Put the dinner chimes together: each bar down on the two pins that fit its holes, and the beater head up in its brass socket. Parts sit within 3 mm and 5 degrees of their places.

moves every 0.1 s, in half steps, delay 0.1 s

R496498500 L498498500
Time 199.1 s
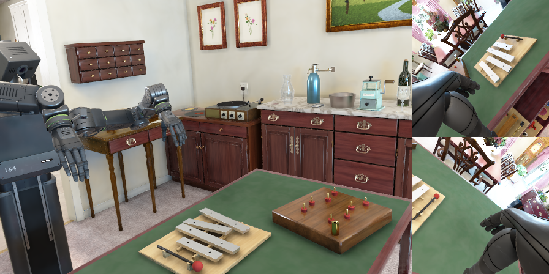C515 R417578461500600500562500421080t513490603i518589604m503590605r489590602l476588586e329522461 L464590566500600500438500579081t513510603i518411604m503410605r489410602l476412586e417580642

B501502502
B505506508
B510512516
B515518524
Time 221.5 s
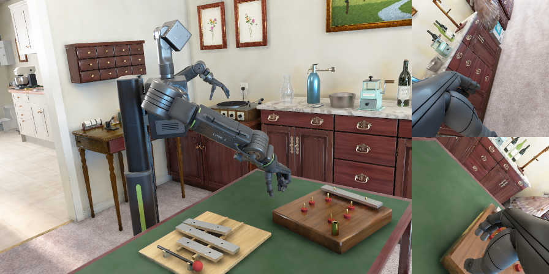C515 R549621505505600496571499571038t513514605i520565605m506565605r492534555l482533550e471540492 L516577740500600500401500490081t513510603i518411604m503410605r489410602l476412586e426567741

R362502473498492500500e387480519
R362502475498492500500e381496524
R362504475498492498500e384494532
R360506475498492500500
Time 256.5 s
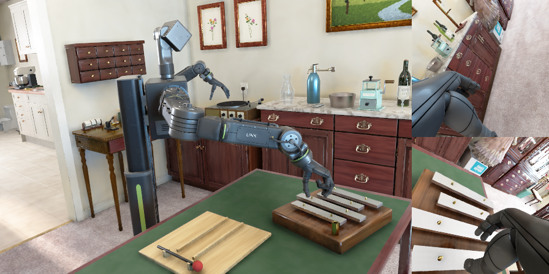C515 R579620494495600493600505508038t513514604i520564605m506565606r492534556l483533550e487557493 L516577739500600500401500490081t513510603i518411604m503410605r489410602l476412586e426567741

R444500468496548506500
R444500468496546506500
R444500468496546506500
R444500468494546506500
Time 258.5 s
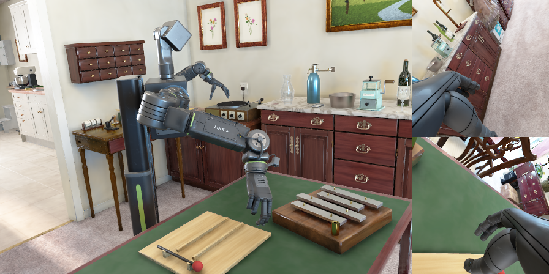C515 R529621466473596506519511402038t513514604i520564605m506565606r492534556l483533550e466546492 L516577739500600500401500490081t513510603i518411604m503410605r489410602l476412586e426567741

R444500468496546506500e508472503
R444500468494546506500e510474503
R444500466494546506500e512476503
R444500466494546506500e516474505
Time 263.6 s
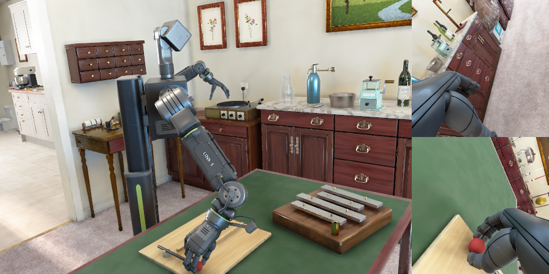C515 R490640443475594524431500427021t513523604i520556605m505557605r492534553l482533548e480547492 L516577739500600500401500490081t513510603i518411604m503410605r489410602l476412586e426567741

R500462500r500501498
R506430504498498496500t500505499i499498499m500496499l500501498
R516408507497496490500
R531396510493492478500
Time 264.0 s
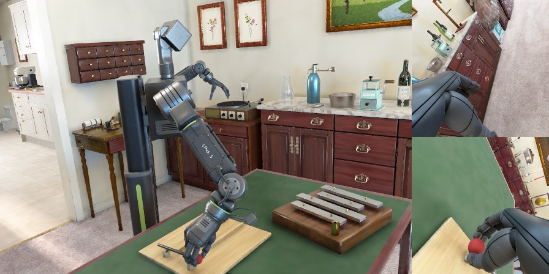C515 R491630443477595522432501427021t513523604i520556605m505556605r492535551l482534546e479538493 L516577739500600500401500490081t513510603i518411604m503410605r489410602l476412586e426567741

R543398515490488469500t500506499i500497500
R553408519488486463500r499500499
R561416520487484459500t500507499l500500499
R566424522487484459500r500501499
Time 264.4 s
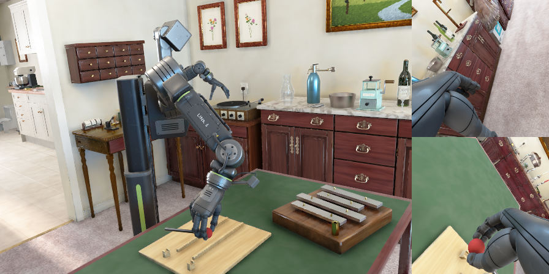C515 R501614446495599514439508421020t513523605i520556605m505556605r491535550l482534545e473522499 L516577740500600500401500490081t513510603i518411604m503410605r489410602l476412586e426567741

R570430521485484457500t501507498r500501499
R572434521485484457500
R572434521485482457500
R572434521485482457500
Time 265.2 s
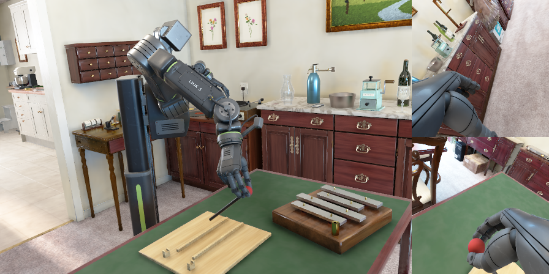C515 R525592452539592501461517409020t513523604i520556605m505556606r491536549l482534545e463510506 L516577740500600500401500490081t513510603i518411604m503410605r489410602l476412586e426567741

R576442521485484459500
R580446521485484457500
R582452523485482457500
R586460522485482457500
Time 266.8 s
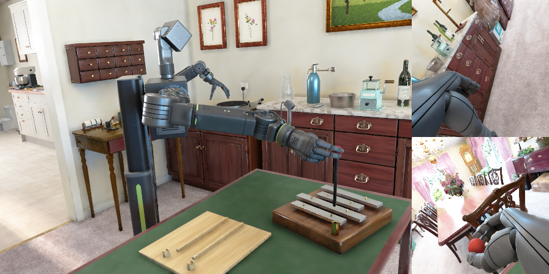C515 R583577465592538503502504400020t513523604i520556605m505556606r491536549l482534545e469547491 L516577739500600500401500490081t513510603i518411604m503410605r489410602l476412586e426567741

Rr500499501l501500501
hold
hold
hold
hold
R498498500
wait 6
R500510500
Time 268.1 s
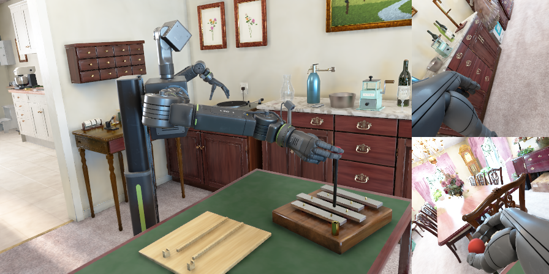C515 R583577465592538503502504400021t513523604i520556605m505556605r492535550l482534546e469547491 L516577739500600500401500490081t513510603i518411604m503410605r489410602l476412586e426567741

R502524500
R502538500
R502542498
R502540498
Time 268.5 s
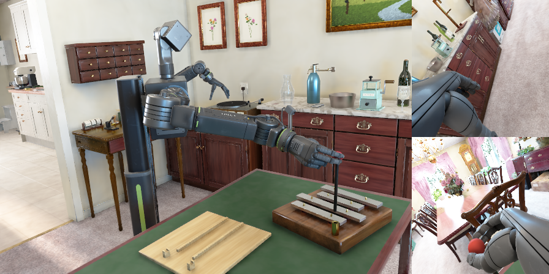C515 R583581465592538503502504400021t513523604i520556605m505556605r492535550l482534546e470548491 L516577739500600500401500490081t513510603i518411604m503410605r489410602l476412586e426567741

R502532500
R500526500
R498520500
R496518500
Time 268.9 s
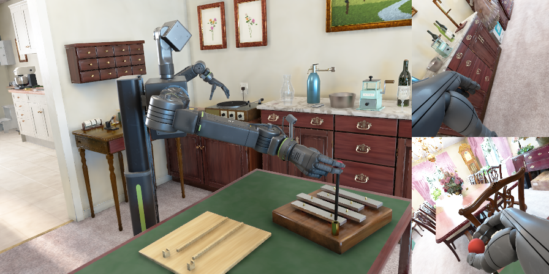C515 R584587465592538503502504400021t513523604i520556605m505556605r492535550l482534546e472550491 L516577739500600500401500490081t513510603i518411604m503410605r489410602l476412586e426567741

R496518500
R496522500
R496526500500500498500
R494528502
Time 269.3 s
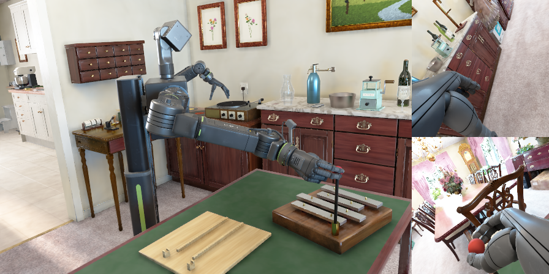C515 R583591465592538503502504400021t513523604i520556605m505556605r492535550l482534546e472553491 L516577739500600500401500490081t513510603i518411604m503410605r489410602l476412586e426567741

R496530504498500496500
R496528504
R498524504
R498516504
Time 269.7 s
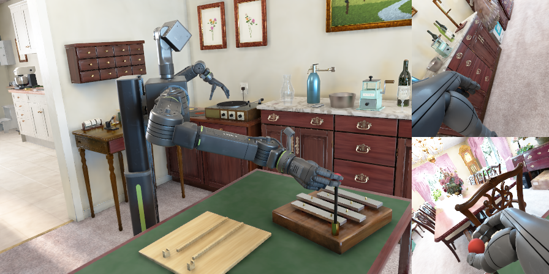C515 R583596465593536502501503400021t513523604i520556605m505556605r492535550l482534546e471559491 L516577739500600500401500490081t513510603i518411604m503410605r489410602l476412586e426567741

hold
hold
hold
hold
Rt500502500i500499500m500499500
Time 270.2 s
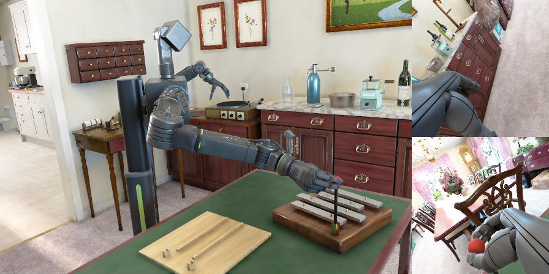C515 R583597465593536502502503400021t513522604i520556606m505557606r492535550l482534546e471561491 L516577739500600500401500490081t513510603i518411604m503410605r489410602l476412586e426567741

Rt501500500i500499500m500499500
Rt500499500i500501500m500501500
Rt500499500i500502500m500502500
Rt500498500i500503500m500503500
Rt500497500i500503500m500503500
Rt500492500i500508500m500508500r500500502l500500501
Ri500508500l500499502
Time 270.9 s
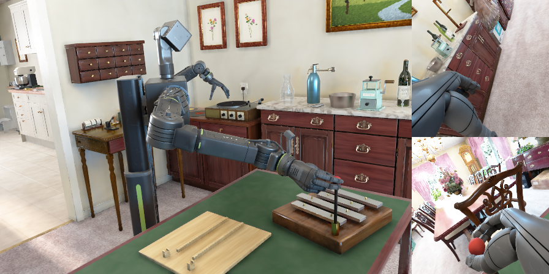C515 R583597465593536502502503400028t513519605i520559606m506560606r492535550l482534546e471561491 L516577739500600500401500490081t513510603i518411604m503410605r489410602l476412586e426567741

Rr500500503l500499502
Rt500497500l500499502
Rr500500502l500499502
Rl500500501
R490498499r500500501l500500501e486512501
R474494500e470516502
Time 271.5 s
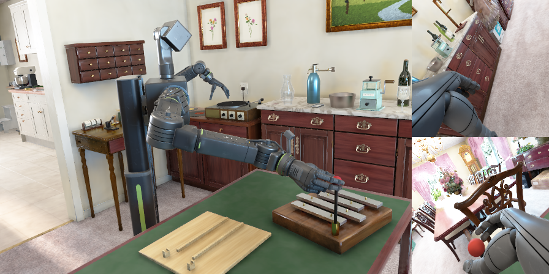C515 R583597465593536502502503400042t513512605i520567606m506566606r492534554l482533549e470562491 L516577739500600500401500490081t513510603i518411604m503410605r489410602l476412586e426568741

R452488499r500499501e444526506
R428478499e420522509
R414468498
R410458496
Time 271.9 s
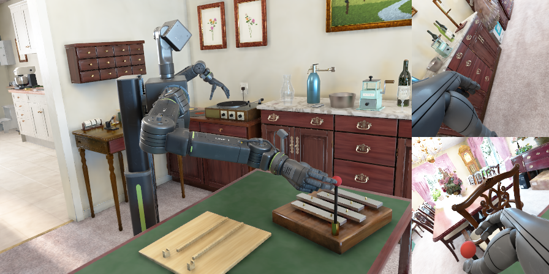C515 R574595465593537502501503400042t513512605i520567606m506566606r492534555l482533550e458566493 L516577739500600500401500490081t513510603i518411604m503410605r489410602l476412586e426567741

R422456497
R440462498
R462474499
R482486499
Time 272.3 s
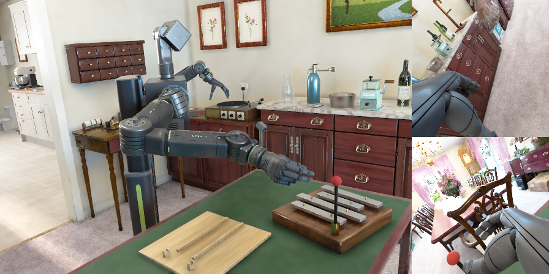C515 R562589465593536502501503400042t513512605i520567606m506566606r492534555l482533550e448565495 L515577740500600500401500490081t513510603i518411604m503410605r489410602l476412586e426567741

hold
hold
hold
hold
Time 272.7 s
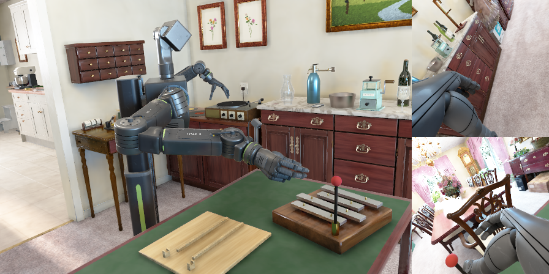C515 R560587465593536502502503400042t513512605i520567606m506566606r492534555l482533550e445565496 L516577739500600500401500490081t513510603i518411604m503410605r489410602l476412586e426567741

R498498500
hold
hold
hold
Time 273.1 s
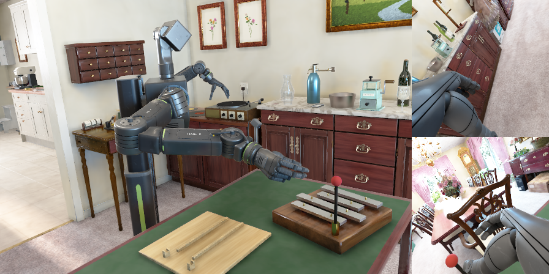C515 R560587465593536502502503400042t513512605i520567606m506566606r492534555l482533550e445565496 L516577739500600500401500490081t513510603i518411604m503410605r489410602l476412586e426567741

R500500500
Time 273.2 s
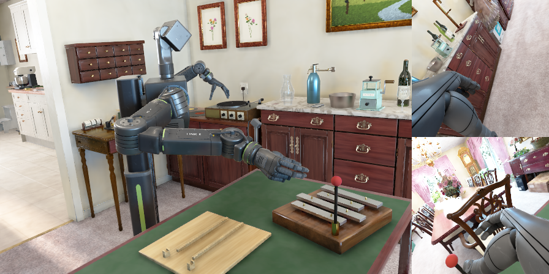C515 R560587465593536502502503400042t513512605i520567606m506566606r492534555l482533550e445565496 L516577739500600500401500490081t513510603i518411604m503410605r489410602l476412586e426567741

done
